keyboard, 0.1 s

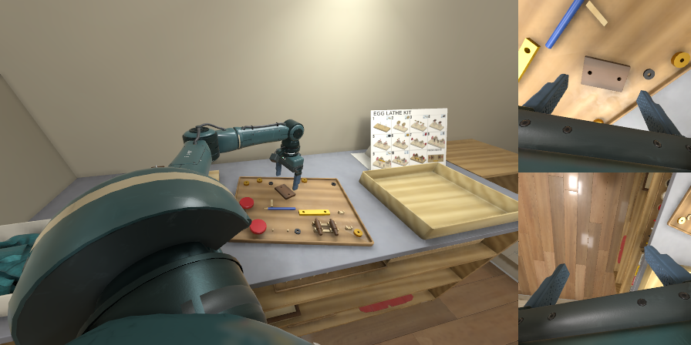R 430 161 75, 0 100 0, -54 0 84, 110. L 111 421 563, -1 100 0, -50 0 86, 100. Base. Head 57 34. Camera 495, 0 57 83, 100 0 0

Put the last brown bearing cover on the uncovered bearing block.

L> f1
